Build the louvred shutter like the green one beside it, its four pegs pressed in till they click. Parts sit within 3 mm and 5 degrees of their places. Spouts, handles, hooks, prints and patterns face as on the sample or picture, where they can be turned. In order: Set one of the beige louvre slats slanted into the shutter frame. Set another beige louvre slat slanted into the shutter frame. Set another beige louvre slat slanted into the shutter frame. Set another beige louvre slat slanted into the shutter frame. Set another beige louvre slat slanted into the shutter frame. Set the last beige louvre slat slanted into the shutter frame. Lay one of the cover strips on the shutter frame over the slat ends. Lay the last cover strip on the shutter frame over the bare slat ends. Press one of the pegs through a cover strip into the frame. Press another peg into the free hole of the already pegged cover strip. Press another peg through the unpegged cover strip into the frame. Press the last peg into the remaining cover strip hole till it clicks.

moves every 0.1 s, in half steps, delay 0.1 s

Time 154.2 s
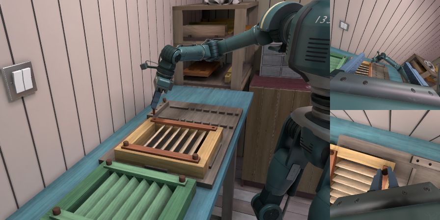C522 R487604505466594498490499599016e553559563 L568489426425518564556465575110e590533342

hold
hold
R500502500
hold
R500500500
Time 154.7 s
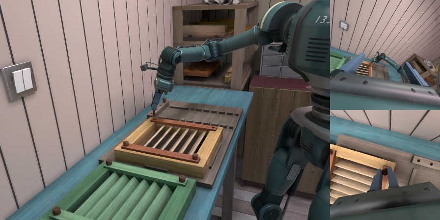C522 R487605505466594498490499599016e553560563 L568489426425518564556465575110e590533342

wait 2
R500508500
R500518500497500501500
R500524500
R499522502
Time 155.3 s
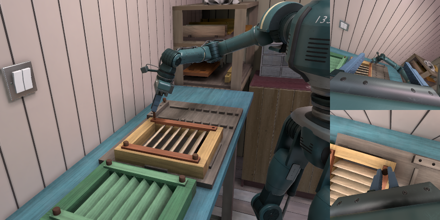C522 R487607505466594497490500600016e554560563 L568489426425518564556465575110e590533342

R500522500
R500522500
R500520500
R502526501
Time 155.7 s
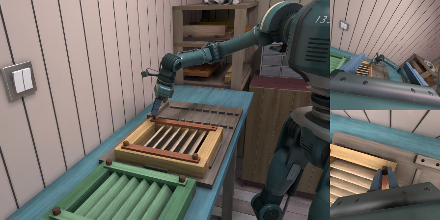C522 R487611505466594496490500600016e554562563 L568489426425518564556465575110e590533342

R500528500
R500530500
R500538500
R500540500
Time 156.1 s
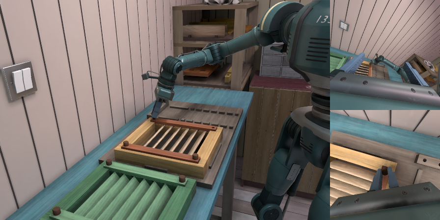C522 R487614505465594496490500600016e555563562 L569489426425517564556465575110e590533342

R500530500
hold
hold
R502516501
R502506501
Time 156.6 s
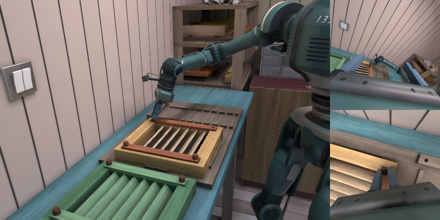C522 R487615505465594496490500600016e555564562 L569489426425517564556465575110e590533342

R500502500
R500498500
R500496500
hold
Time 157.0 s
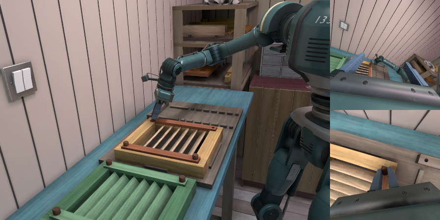C522 R487615505466594496490500600016e555564562 L568489426425518564556465575110e590533342

hold
R501496498500500500510
hold
hold
hold
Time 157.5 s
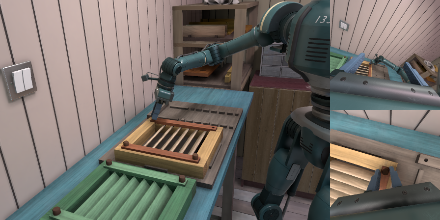C522 R487615504466594496490500600026e555563562 L568489426425518564556465575110e590533342

R501498503
R500480504
R501460512500502500500
R505458541500510500500
R510466574501516498510
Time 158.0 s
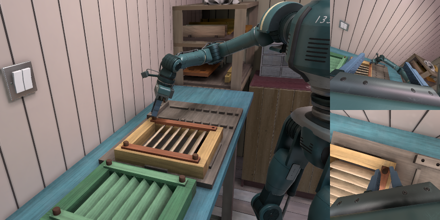C522 R487609507466594497491500600026e556561565 L568489426425518564556465575110e590533342

R515482594499522497500e537466554
R516498600499524497500
R515504602501524498500
R514502601501522498500
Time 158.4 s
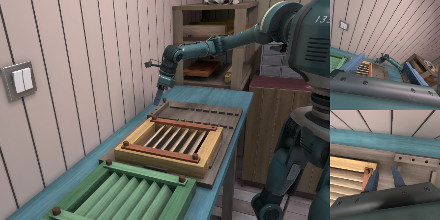C522 R490606527467594503508500600036e565554577 L568489426425518564556465575110e590533342

R514502603501524498500
R515504602499524497500
R515504602499524497500
R516504600501524498500
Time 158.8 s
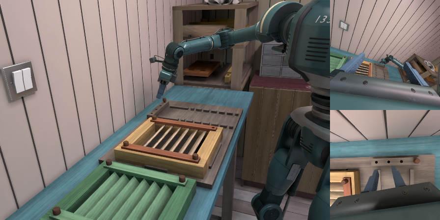C522 R493606547469595508524500597036e572549583 L568489426425518564556465575110e590533342

R515508594501522498500
R512514582501518498500
R510524558500514500500
R507530533500508500500
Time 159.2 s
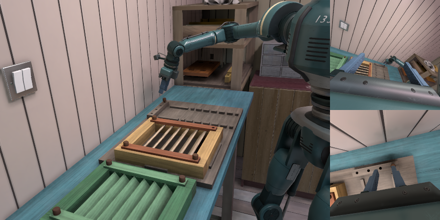C522 R496609569472595514541499591036e580542588 L568489426425518564556465575110e590533342

R505524516
R500514504
hold
hold
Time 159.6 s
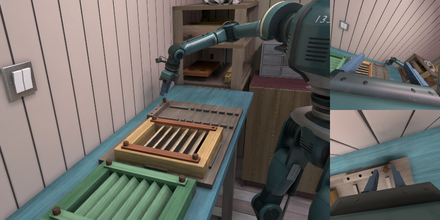C522 R497613571472595514543499590036e580542588 L568489426425518564556465575110e590533342

hold
hold
R500500500
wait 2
R502514501500502500500
R502528501
R501530498
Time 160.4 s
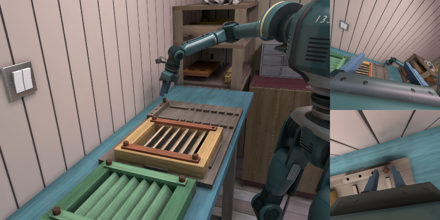C522 R497614572472595514543499590036e580543588 L568489426425518564556465575110e590533342

R499524497
R500518500
R502510501
R500504500
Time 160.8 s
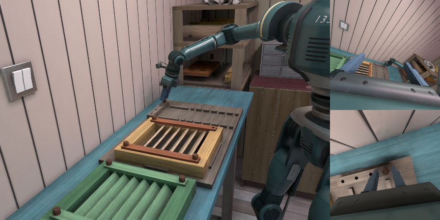C522 R497620571472595515543499590036e579545588 L568489426425518564556465575110e590533342

hold
hold
R500498500500500500464
hold
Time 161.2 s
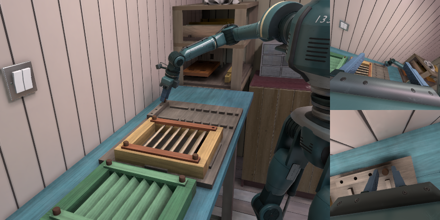C522 R497620571472595515543499590033e579545587 L568489426425518564556465575110e590533342

hold
hold
hold
hold
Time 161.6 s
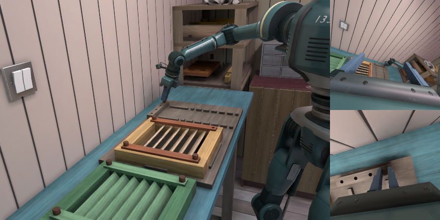C522 R497620571472595515543499590016e579545587 L568489426425518564556465575110e590533342

R500496500
R500478500
R502456496
R511438479500494500500
R522434455500486500500
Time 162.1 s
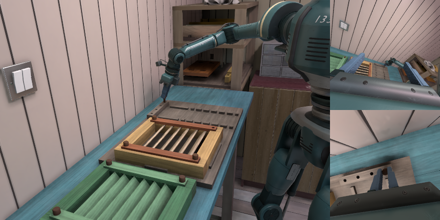C522 R498613571472595514543499590015e581541589 L568489426425518564556465575110e590533342

R533454431500478500500
R541478413500474500500
R545492404501472498500
R548492403500472500500
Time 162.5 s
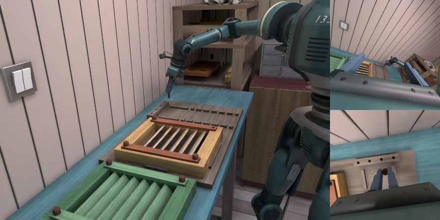C522 R505605555470595510527498596015e583539590 L568489426425518564556465575110e590533342

R547492405500472500500
R547492405498472499500
R545494404498472499500e479520489
R547494405500470500500e475524487
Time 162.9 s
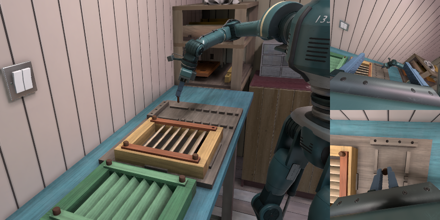C522 R516603534469595503506499600015e580542588 L568489426425518564556465575110e590533342

R547492405500472500500e469536478
R547492405498472499500e463542471
R548492403498472499500e457544465
R547494405500472500500
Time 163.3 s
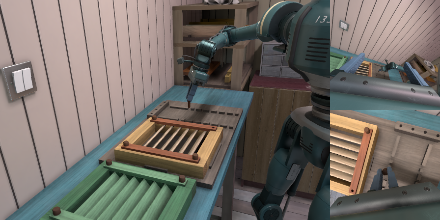C522 R526601513469595496484499599015e572550583 L568489426425518564556465575110e590533342

R547494405500472500500
R548492408501472498500
R546496411501474498500
R542500418500476500500
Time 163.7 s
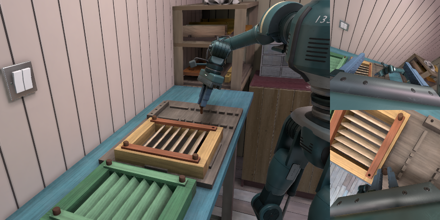C522 R535600495471595490465499594015e563559573 L568489426425518564556465575110e590533342

R532512440498482499500
R521524461498488499500
R510524482
R503514495500498500500
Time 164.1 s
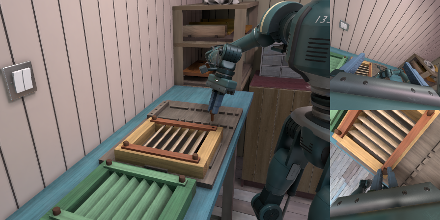C522 R543603481473595486452500588015e557568561 L568489426425518564556465575110e590533342

hold
R500502500
hold
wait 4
R500508500
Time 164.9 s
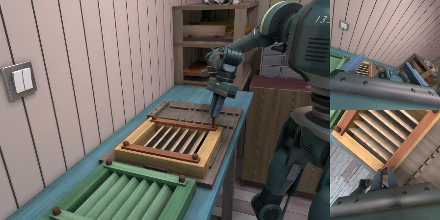C522 R543604481473595486452500588015e558568561 L568489426425518564556465575110e590533342

R499518502498500499500
R499522502
R500522500
R501522498
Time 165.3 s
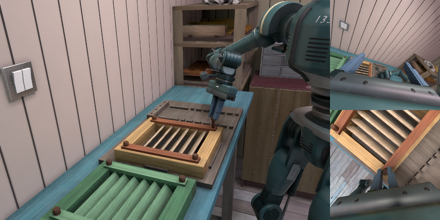C522 R543608481473595485452500588015e559569563 L568489426425518564556465575110e590533342

R500520500
R500520500
R500524500
R500526500
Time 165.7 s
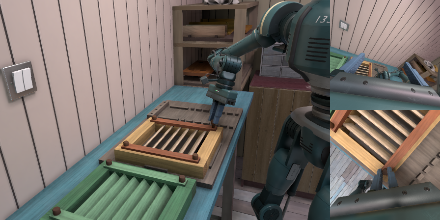C522 R543611481473595485452501588015e560570563 L568489426425518564556465575110e590533342

R500530500
R500532500
R500528500
R500526500
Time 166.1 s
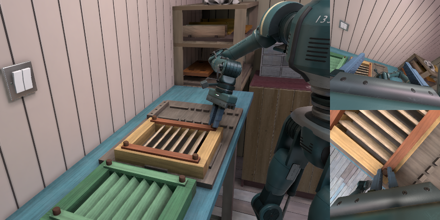C522 R543615481472595484452500588015e562571563 L569489426425517564556465575110e590533342

hold
R500526500500500496500
hold
R500524500
R500516500
R500508500
R500504500
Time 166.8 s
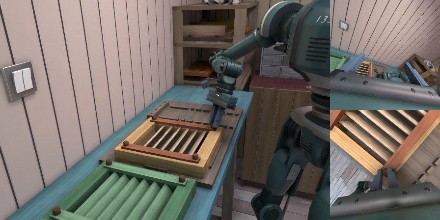C522 R543615481472595484452500588015e562571563 L568489426425517564556465575110e590533342

R500500500
R500498500
hold
hold
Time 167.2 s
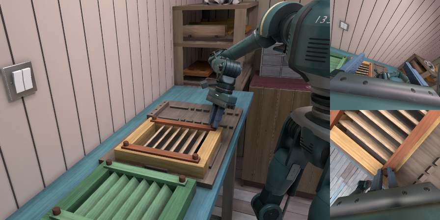C522 R543615481473595485452501588015e562571563 L568489426425518564556465575110e590533342

R500502500
R500504500
R500506500
R500508500
R500506500
R500502500
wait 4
R500502500500500500511
hold
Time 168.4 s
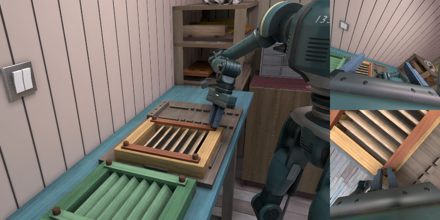C522 R543615481473595484452501588015e562571563 L568489426425518564556465575110e590533342

hold
hold
R500488500
R499466502
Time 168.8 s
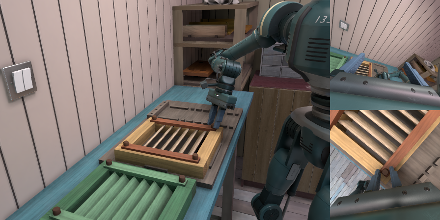C522 R543615481473595484452501588026e562571563 L568489426425518564556465575110e590533342

R498444517500500500540e487468511
R493434542500500500540
R491438563500500500540
R489448574
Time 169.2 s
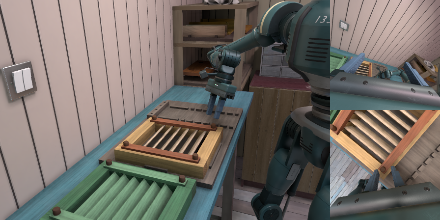C522 R542604485473595485452501588039e561565567 L568489426425518564556465575110e590533342

R490460569
R491472554
R493484535
R496494516
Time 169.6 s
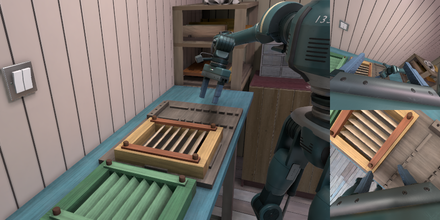C522 R540595499473595484452501588070e569551581 L568489426425518564556465575110e590533342

hold
hold
hold
hold
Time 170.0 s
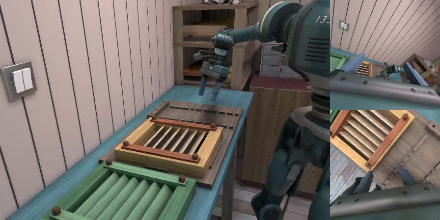C522 R540594501473595484452501588070e571549582 L568489426425518564556465575110e590533342

hold
hold
hold
hold
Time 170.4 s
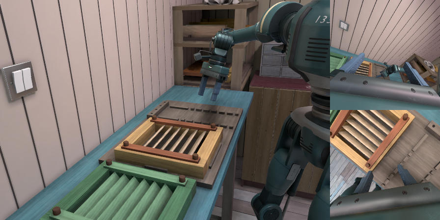C522 R540594501473595485452501588070e571550582 L568489426425518564556465575110e590533342

hold
hold
hold
hold
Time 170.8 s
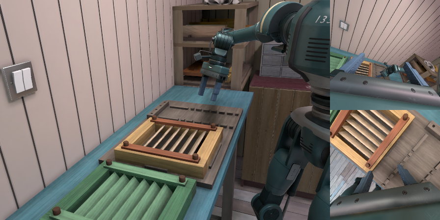C522 R540594501473595485452501588070e571550582 L568489426425518564556465575110e590533342

done
